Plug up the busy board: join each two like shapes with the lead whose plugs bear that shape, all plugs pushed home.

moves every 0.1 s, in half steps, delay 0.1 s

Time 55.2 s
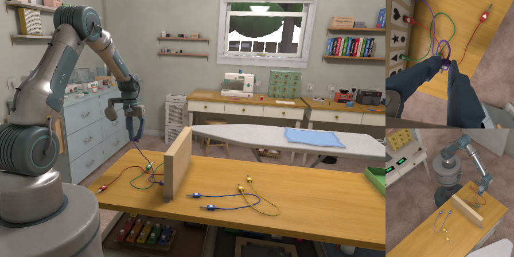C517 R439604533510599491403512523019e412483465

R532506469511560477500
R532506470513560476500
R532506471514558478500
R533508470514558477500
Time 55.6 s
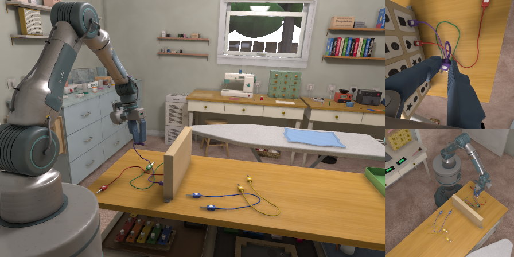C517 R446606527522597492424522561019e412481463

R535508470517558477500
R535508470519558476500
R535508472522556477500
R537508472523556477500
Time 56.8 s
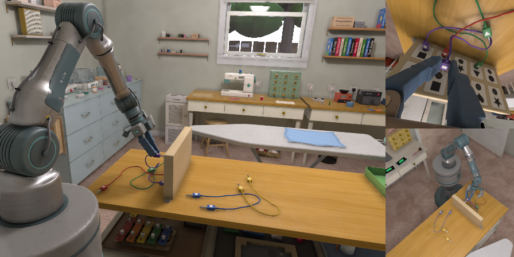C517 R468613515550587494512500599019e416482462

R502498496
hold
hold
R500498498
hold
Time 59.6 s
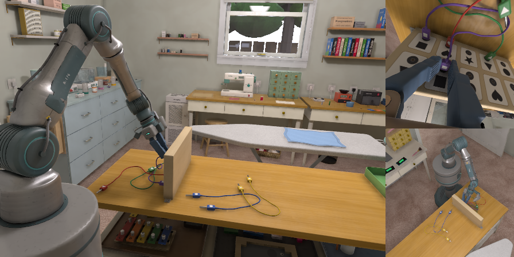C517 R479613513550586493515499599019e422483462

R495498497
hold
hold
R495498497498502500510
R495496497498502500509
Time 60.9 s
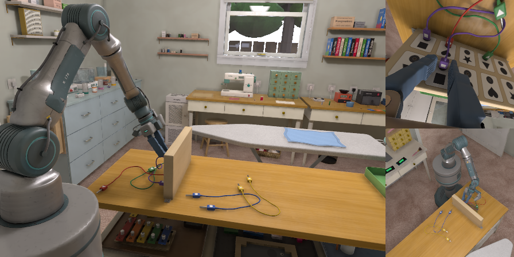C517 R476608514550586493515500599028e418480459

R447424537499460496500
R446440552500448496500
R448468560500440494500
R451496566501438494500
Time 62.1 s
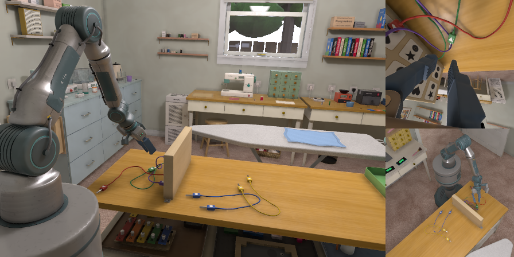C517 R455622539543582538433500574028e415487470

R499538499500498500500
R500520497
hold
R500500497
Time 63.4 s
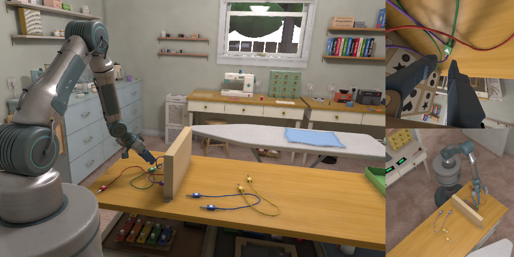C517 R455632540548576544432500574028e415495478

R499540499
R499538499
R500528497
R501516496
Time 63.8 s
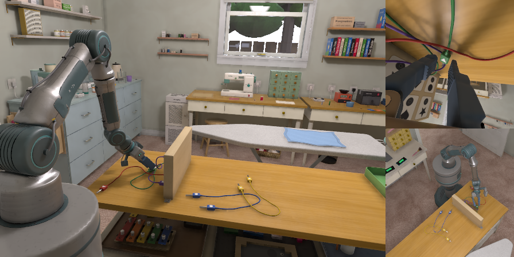C517 R455640540549575545432500574028e416501483

R504508493
R504502493
hold
R498496496
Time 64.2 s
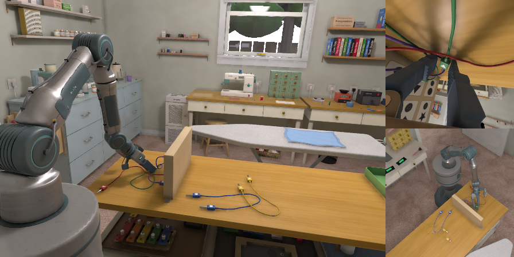C517 R456642539549575545432500574028e417502483

R498496496501500499472
hold
R499498499
hold
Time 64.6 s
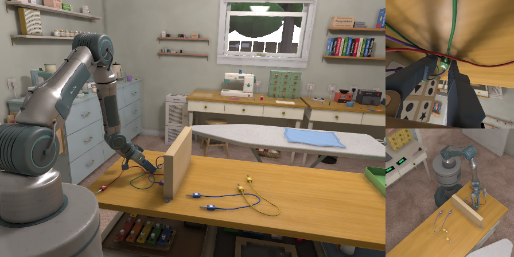C517 R456642539549574545432500573022e416503483

hold
hold
hold
hold
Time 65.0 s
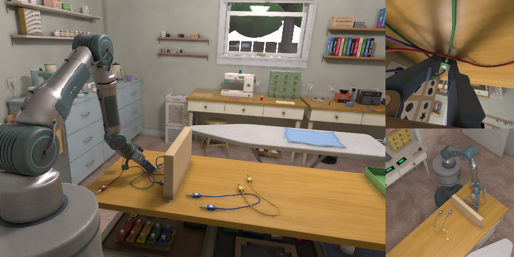C517 R456642539549574545432500574020e416503483

R491480489
R481460480
R468436467500502500500
R462422459499506501500
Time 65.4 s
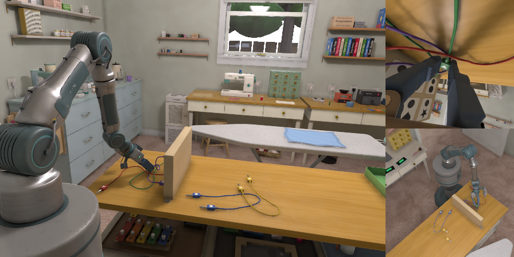C517 R453637537549574546432500573019e413496479

R455406448499510501500
R454398440499514501500
R458396432499520502500
R466402428499530502500
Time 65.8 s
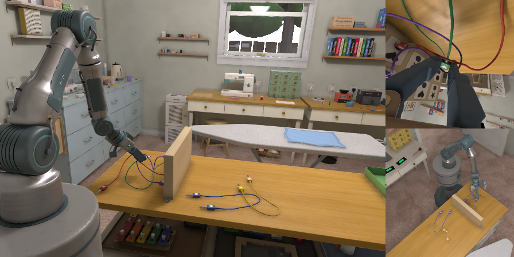C517 R445619527552575542438500578019e404480462

R481422426498540503500
R498444427497550505500
R521474434497556505500
R538498440498560505500
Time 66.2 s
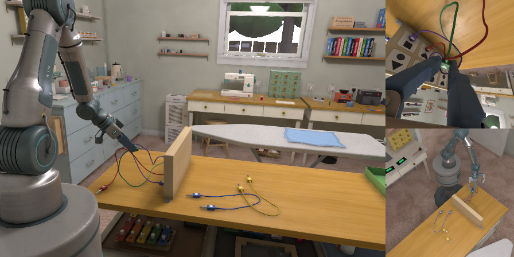C517 R442604512559576525463499593019e400472450

R551518448498560506500
R562526452499558506500
R567530457500552504500
R569528463500544504500
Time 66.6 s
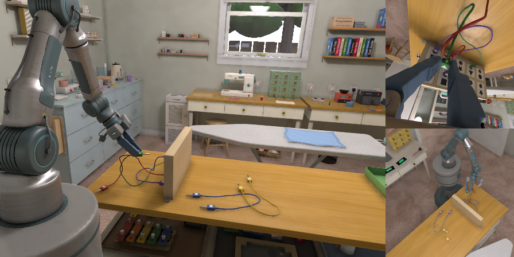C517 R453608502561579499503499600020e406476456

R558522476500528502500
R544512483500516500500
R525506491
R511500496
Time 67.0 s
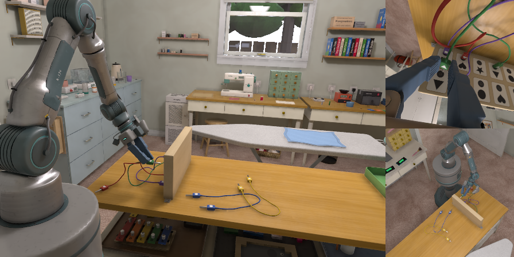C517 R464613498558580488521500598021e412479459

hold
hold
hold
hold
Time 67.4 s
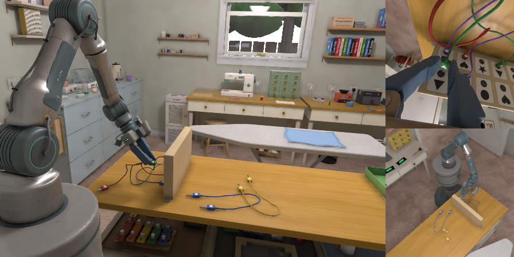C517 R465613498559580488521500598021e412479459

hold
hold
hold
hold
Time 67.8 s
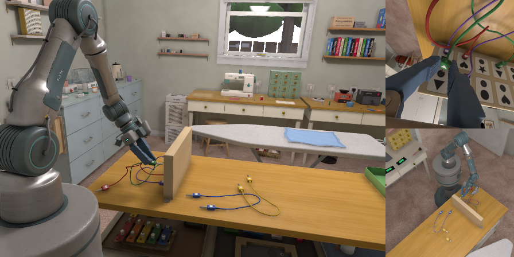C517 R465613498559580488521500598021e412479459

hold
hold
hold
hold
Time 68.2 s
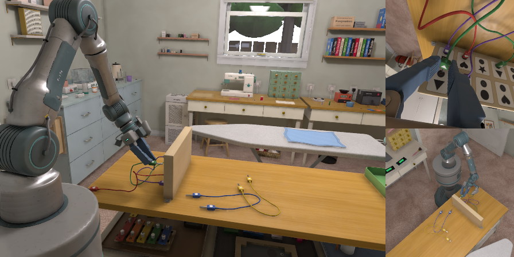C517 R465613498559580488521500598021e412479459

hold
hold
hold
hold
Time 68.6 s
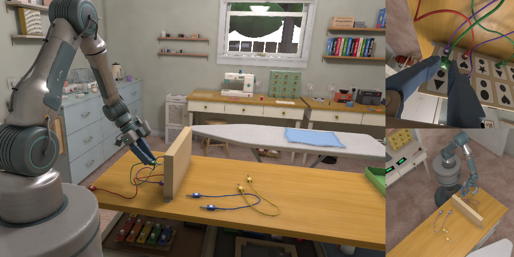C517 R465613498559580488521500598021e412479459

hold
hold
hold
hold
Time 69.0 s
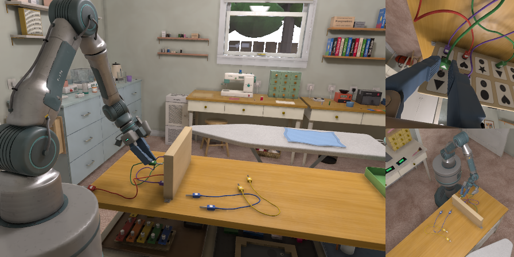C517 R465613498559580488521500598021e412479459

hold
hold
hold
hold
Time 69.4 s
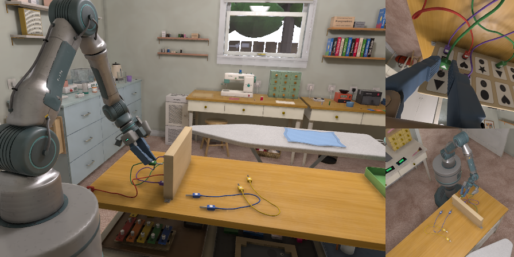C517 R465613498559580488521500598021e412479459

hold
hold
R507496492
R514496489500498500500
R516496488
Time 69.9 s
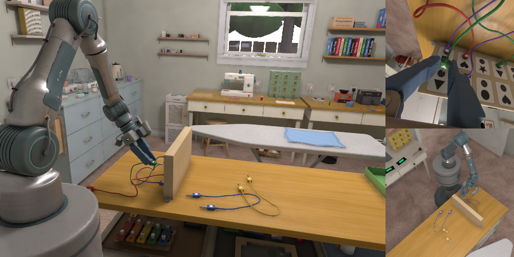C517 R466613497559580488521500598021e413479459

R513496493
R513496495
R513496495
R517498494
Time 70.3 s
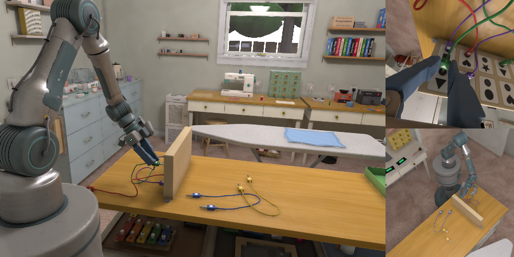C517 R469613496559580488520500598021e415479458

R521496494
R527498492500498500500
R527498492
R525498493
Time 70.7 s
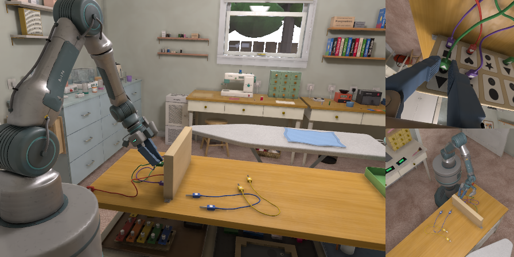C517 R474613495558580489519500598021e417479457

R525498493
R523498493499500496500
R519498494
R513498495499498496500
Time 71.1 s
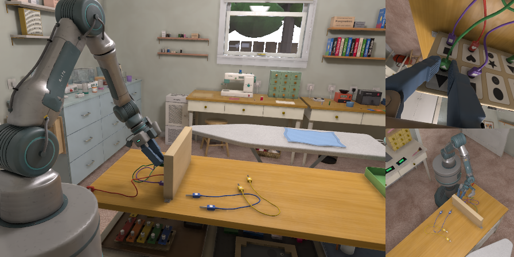C517 R476613495558581488520500598021e419479457

hold
hold
R507498496500500498500
R504498497
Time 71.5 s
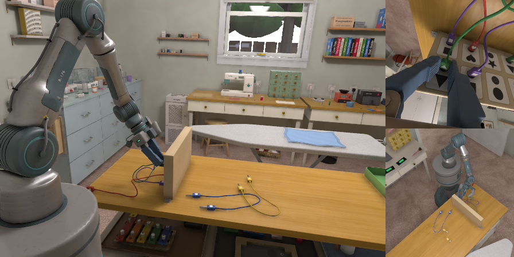C517 R476613495558581489520499598021e419479457

R497498496
R495498497
R493498497
hold
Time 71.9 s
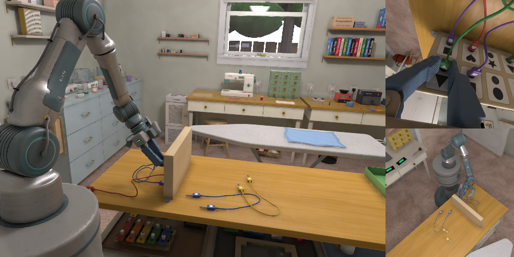C517 R476613495559580489520499598021e418479457

hold
R495496497500500500510
R495496497500500500507
hold
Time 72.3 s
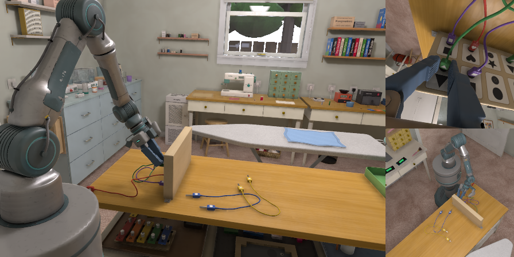C517 R476613495559580489519499598029e418479457

R495498497
R494496499
R492492502
R486482503500500502500
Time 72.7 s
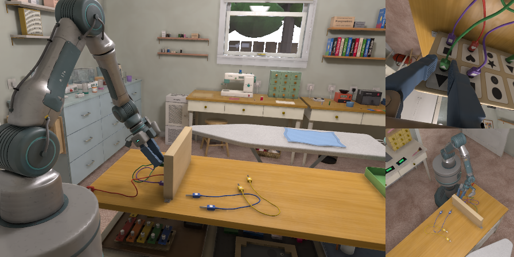C517 R475612495559580489519500598028e418479457

R480468502501500504500
R460454502502500510500
R433446501503500516500
R406444501505500524500
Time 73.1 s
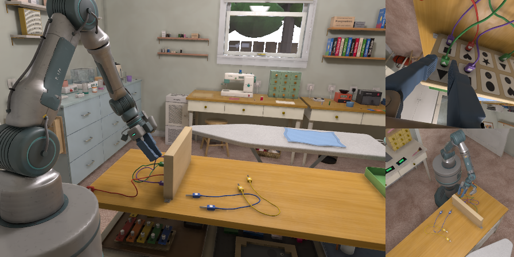C517 R468604496554584490519499598028e412473450

R384450501506500529500
R378460500506500531500
R386468501506500531500
R408476500504500528500
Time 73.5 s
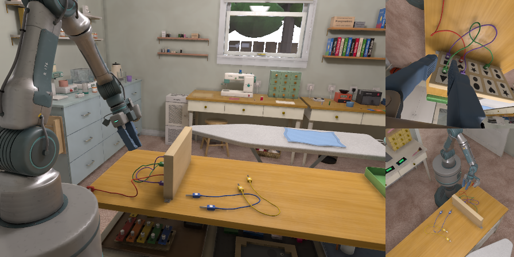C517 R445596497537593494519499598028e404467437

R433484499502500522500
R457490498503502516500
R477494496502502512500
R489496496
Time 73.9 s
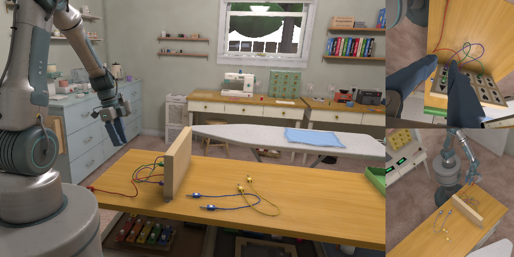C517 R435594497526596495520499598028e402465433

hold
hold
R500498498
hold
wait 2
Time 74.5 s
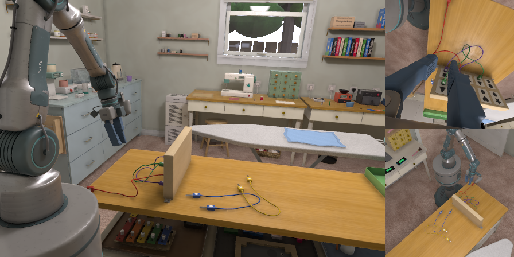C517 R434594497525597495520500598028e402465433

R489504498502498510500
R478512494504498520500
R460526492505498534500
R441540489506498544500
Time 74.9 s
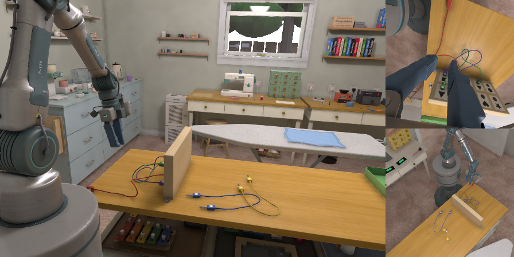C517 R430597496513599497519500598028e404465433

R422554488508498553500
R412562488511498559500
R408572486512498563500
R412578487511498561500
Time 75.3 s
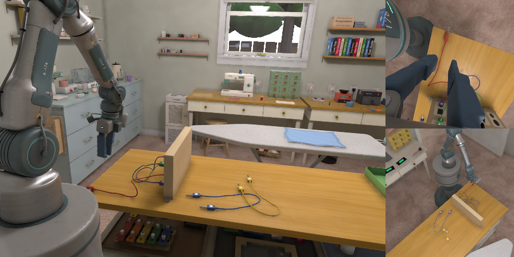C517 R414609494474597503517501599028e410469441

R429582490511498553500
R446578493510498543500
R468566493507500529500
R483550495505500517500
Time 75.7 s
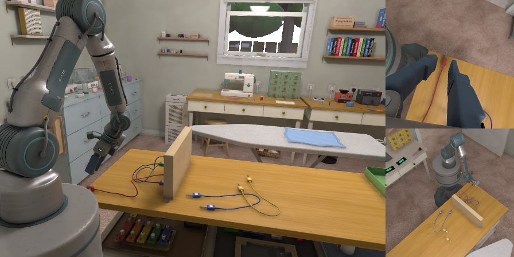C517 R403625493447584508516501599028e423481458

R493528495
R497514496
hold
hold
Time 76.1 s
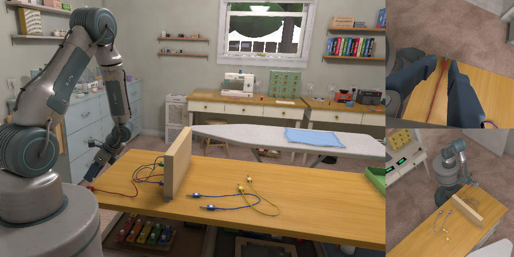C517 R402629493444582509516500599028e426485462

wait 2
R496514501
R494530501500500502500
R494546499
R496548499500500502500
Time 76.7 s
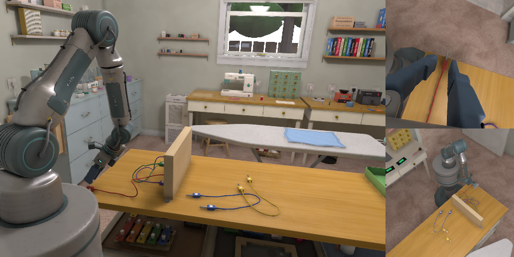C517 R401634493443582509516500599028e428489467

R498542498
R498532498
R499520494
R499510492
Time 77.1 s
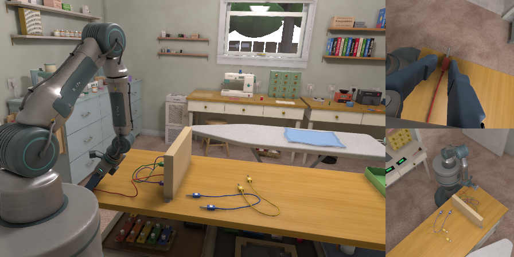C517 R401642493443582509516500599028e430496472

R499502492
hold
hold
hold
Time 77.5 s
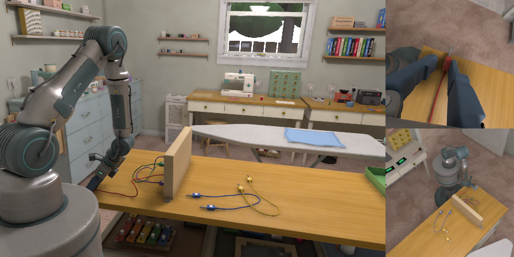C517 R401643492443582509516500599028e431496473

R497498496500500500472
hold
hold
R500498498
hold
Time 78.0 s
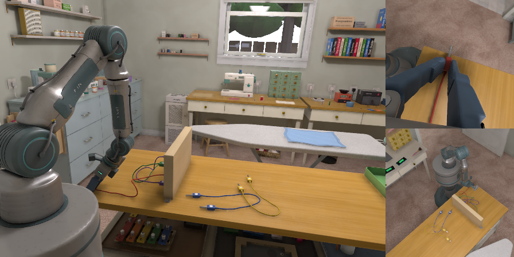C517 R401643492443582509516500599012e431496473

hold
hold
hold
R500476498
R500450498500498500500
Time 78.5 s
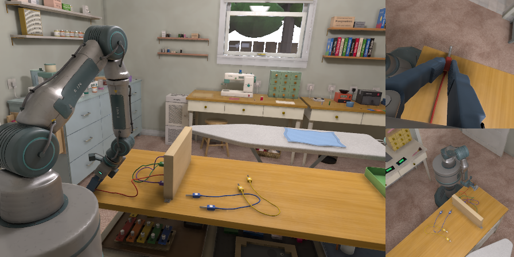C517 R401642492443582509516500599012e430495472

R502420500500490500500
R505402503500478500500
R512388513500462500500
R520386516500448500500
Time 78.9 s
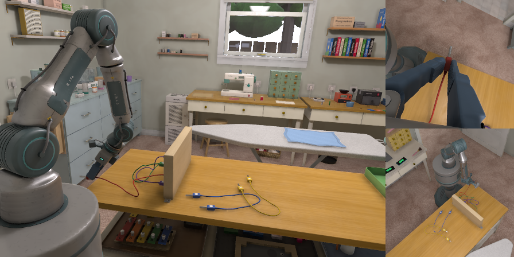C517 R402624493443582501502500600012e423482460

R528404522500440500500
R534424525498438500500
R537446530498438502500
R540458533499438502500
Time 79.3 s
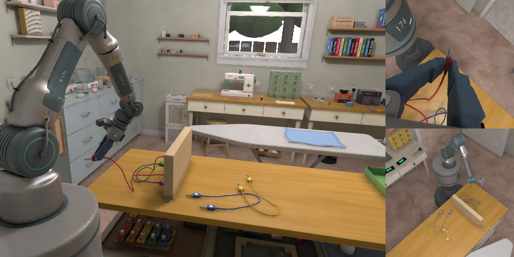C517 R409607499447582478461500592012e419480458

R542472535500436500500
R544478536500436500500
R543486536500438500500
R546490536500440500500
